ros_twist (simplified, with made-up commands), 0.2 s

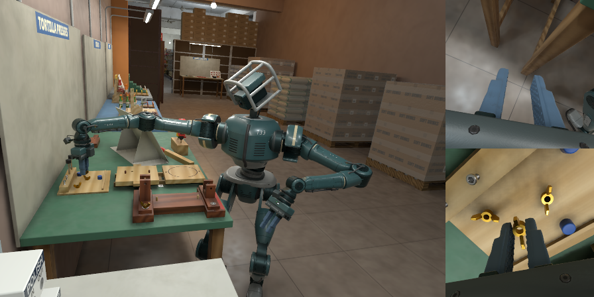R 437 -669 867, 1 2 -100, -98 -18 -1, 15. L 415 162 775, 40 -41 -82, -71 -70 0, 28. Base. Camera 1438 218 1387, -93 -24 -29, -27 96 8

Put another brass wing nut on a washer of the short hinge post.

right_twist: {linear: {x: 0.026, y: 0.053, z: 0.077}, angular: {x: 0.00, y: 0.00, z: 0.31}}
right_gripper: {position: 0.010}
left_twist: {linear: {x: 0.000, y: 0.000, z: 0.000}, angular: {x: 0.00, y: 0.00, z: 0.00}}
left_gripper: {position: 0.028}
cmd_vel: {linear: {x: 0.000, y: 0.000}, angular: {z: 0.00}}
